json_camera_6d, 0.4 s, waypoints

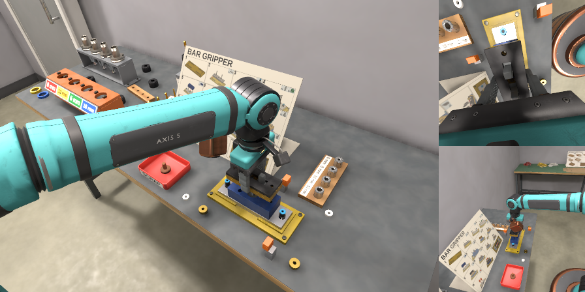R 83 80 712, 8 73 68, -63 57 -53, 56. Camera 666, -9 -73 -68
{"arm": {"position": [0.083, 0.080, 0.712], "rotation": [0.775, 0.382, -0.503, -0.626, 0.570, -0.532], "gripper": 0.056}}

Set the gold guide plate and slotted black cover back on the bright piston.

{"arm": {"position": [0.084, 0.090, 0.722], "rotation": [0.775, 0.382, -0.503, -0.626, 0.571, -0.531], "gripper": 0.046}}
